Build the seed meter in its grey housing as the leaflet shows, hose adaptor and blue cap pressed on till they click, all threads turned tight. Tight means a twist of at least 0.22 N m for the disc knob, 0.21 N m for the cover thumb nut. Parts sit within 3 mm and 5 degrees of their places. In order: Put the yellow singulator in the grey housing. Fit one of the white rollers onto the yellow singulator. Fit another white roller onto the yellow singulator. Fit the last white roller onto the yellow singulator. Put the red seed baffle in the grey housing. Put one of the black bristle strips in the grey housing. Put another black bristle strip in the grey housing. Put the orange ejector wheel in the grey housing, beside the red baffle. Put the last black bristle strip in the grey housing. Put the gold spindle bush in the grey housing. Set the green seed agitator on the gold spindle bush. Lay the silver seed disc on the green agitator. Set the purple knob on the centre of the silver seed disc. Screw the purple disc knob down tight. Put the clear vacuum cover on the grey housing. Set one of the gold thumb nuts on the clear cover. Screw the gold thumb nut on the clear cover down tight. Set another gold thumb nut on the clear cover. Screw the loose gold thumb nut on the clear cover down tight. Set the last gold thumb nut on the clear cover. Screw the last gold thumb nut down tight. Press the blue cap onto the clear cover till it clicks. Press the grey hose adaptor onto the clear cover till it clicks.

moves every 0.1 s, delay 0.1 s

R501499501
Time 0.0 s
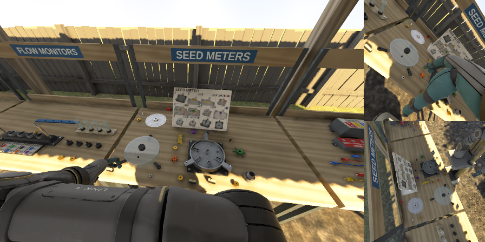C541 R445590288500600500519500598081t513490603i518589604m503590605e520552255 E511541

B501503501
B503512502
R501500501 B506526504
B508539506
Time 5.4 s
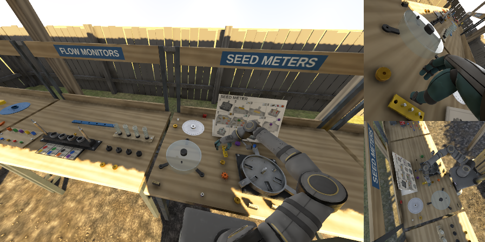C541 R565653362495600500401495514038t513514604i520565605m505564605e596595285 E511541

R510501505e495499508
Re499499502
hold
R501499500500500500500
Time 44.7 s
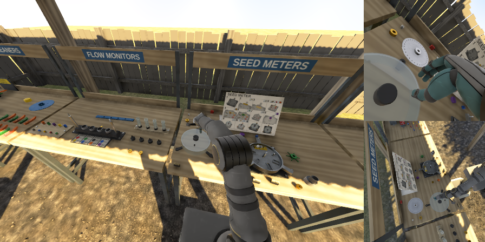C541 R535647397504600504535495593027t512519605i521559605m506559606e534569298 E511541

B541500500
B552500500
B560500500
B566500500
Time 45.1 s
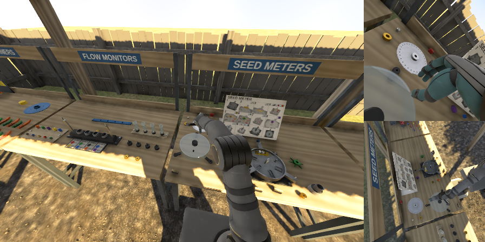C541 R534647397504600504535495593027t512519605i521559605m506559606e534569302 E511541

B570500500
B572500500
B571500500
B568500500
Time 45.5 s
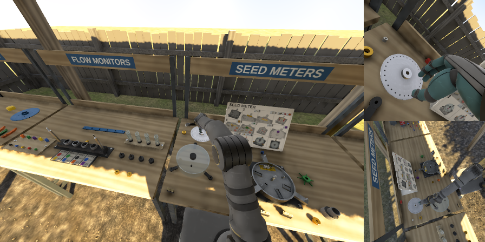C541 R534647397504600504535495594027t512519605i521559605m506559606e535569301 E511541

B562500500
B553500500
B543500500
B531500500
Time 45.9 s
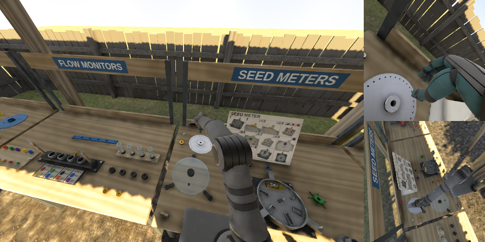C541 R534647396504600504535495594027t512519605i521559605m506559606e534569299 E511541

B519500500
hold
hold
hold
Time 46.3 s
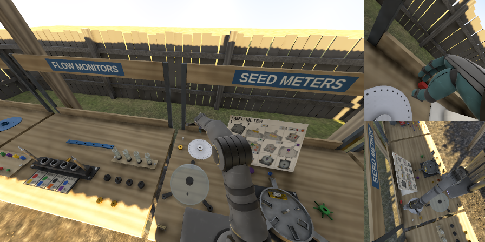C541 R534647396504600504535495594027t512519605i521559605m506559606e534569297 E511541

hold
hold
R501500500
hold
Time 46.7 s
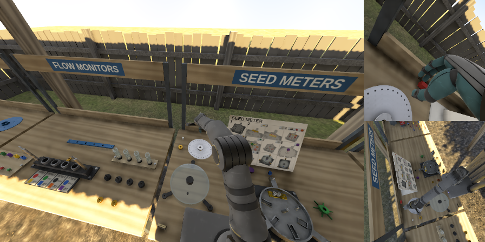C541 R534647397504600504535495594027t512519605i521559605m506559606e534569298 E511541

hold
E495505
E474521
E446544
E423563
E421565
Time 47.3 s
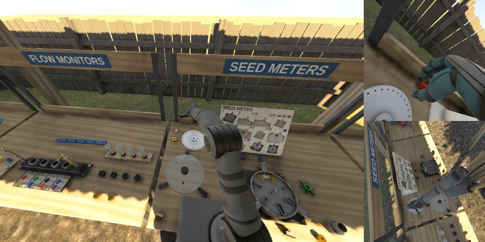C546 R515645401504600504524495597027t512519605i521559605m506559606e526567303 E504546

E441549
hold
hold
hold
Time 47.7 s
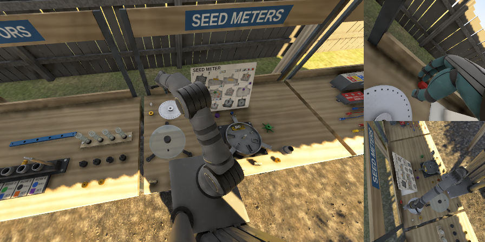C557 R474641403503600505501495600027t512519605i521559605m506559606e508564310 E491558

hold
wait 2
R493504499500499500500
R483511497500497501500
R464523494500494501500
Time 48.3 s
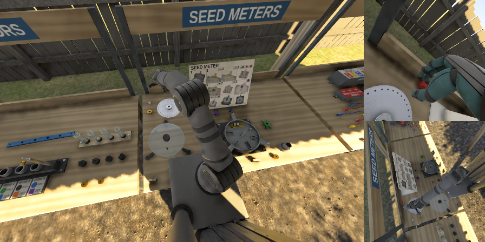C558 R471642403503600505499495600027t512519605i521559605m506559606e506564311 E490558

R448533491500491501500
R438540490500490502500
R437541489500490502500
R449534491500492502500
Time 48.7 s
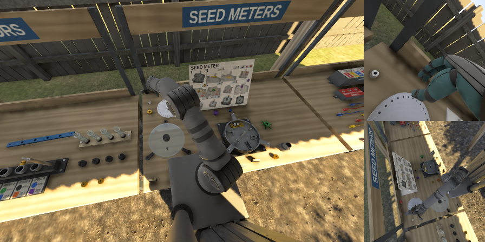C558 R456651400501600505491495599027t512519605i521559605m506559606e500571312 E490558

R464523493500494501500
R482511497
R493504499500498501500
hold
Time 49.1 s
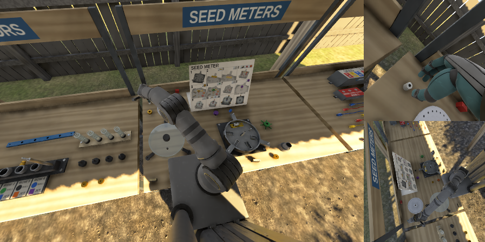C558 R442661397500600505483495598027t512519605i521559605m506559606e493582314 E490558

hold
hold
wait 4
R502499500
hold
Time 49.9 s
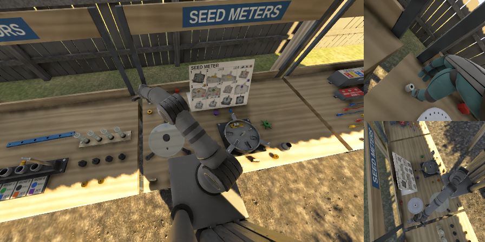C558 R441661397499600505482495598027t512519605i521559605m506559606e493582314 E490558

hold
hold
hold
R500506501
R499513501
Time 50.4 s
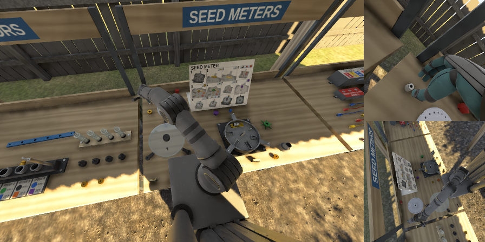C558 R441661398499600505482495598027t512519605i521559605m506559606e493582314 E490558

R499519500
R499519500t501503500m500499500
R500515500i499498500m500498500
R501510501t500502500
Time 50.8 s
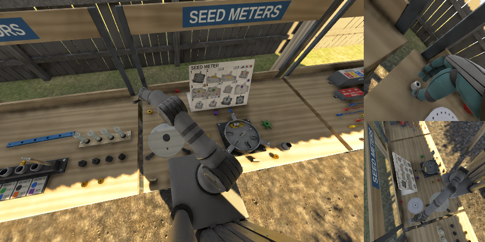C558 R441667398499600505482495598026t513520605i520559605m506559606e492585315 E490558

hold
R501501500
hold
Rt500506500i500495500m500494500
hold
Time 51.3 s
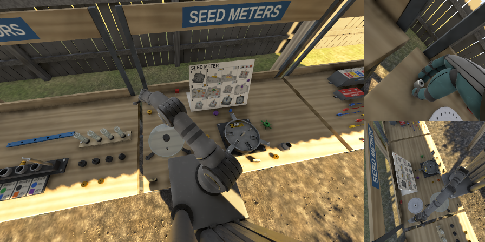C558 R441669398499600505482495598021t513522605i520556605m506556606e491587315 E490558

Rt500506500i500495500m500494500
Rt500506500i500495500m500493500
Rt500506500i500495500m500494500
Rt500501500i500495500m500498499
